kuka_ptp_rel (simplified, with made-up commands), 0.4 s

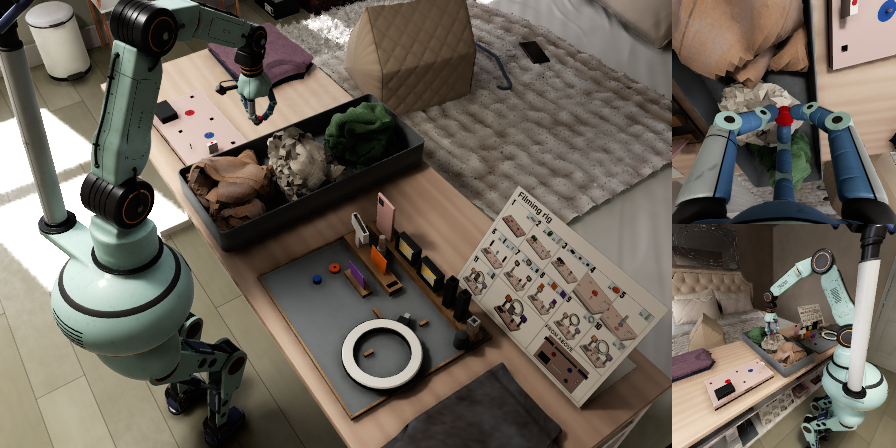R joints -5 15 103 -1 53 -23, 457 39 1014, 1 0 -100, 88 48 1, 16, tips 0 -16 146, 14 8 146, -14 8 146. Torso joints 266. Base. Camera -498 -999 2098, 53 42 -74, 62 -78 -1

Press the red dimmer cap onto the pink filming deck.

PTP_REL {A1 -10.85, A2 4.90, A3 -5.45, A4 -2.09, A5 0.94, A6 4.31}
GRIP(1.4)
